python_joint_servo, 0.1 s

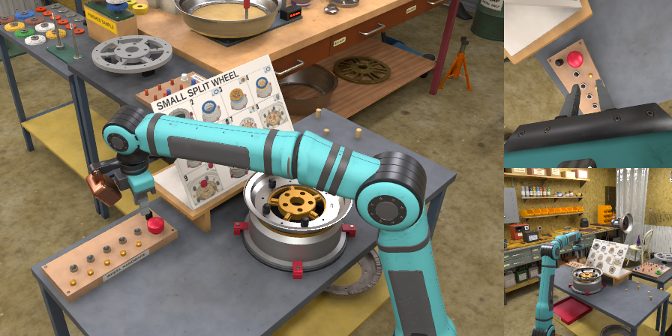R joints -44 13 80 -5 86 -49, 608 498 129, 7 -5 -100, -100 -5 -6, 30. Base. Camera -378 736 986, 70 -38 -60, -46 -89 2
arm.servo_j([-0.762, 0.235, 1.393, -0.079, 1.493, -0.851])
arm.gripper.move(0.030)
base.move(0.000, 0.000, 0.000)

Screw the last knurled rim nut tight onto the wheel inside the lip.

arm.servo_j([-0.718, 0.282, 1.355, -0.090, 1.474, -1.331])
